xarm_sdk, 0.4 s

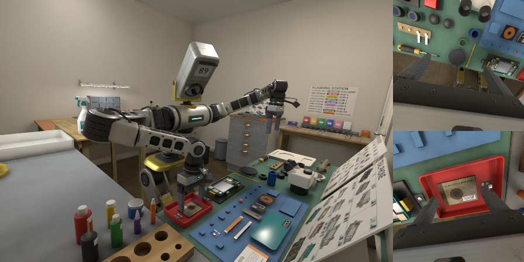R 324 -252 30, 0 0 -100, -4 -100 0, 90. L 419 228 257, 0 0 -100, 0 -100 0, 110. Base. Camera 707 -707 430, -63 75 -22, 76 65 6
right.set_servo_cartesian([324.0, -251.9, 30.2, 179.9, -0.1, -2.3])
right.set_gripper_position(693)
left.set_servo_cartesian([419.5, 228.0, 257.4, 180.0, 0.0, 0.1])
left.set_gripper_position(850)
base.move(0.0, 0.0, 0.0)

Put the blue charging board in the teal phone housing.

right.set_servo_cartesian([354.6, -260.8, 52.5, 180.9, 1.2, -21.4])
right.set_gripper_position(416)
left.set_servo_cartesian([419.2, 227.9, 257.3, 180.0, 0.0, 0.1])
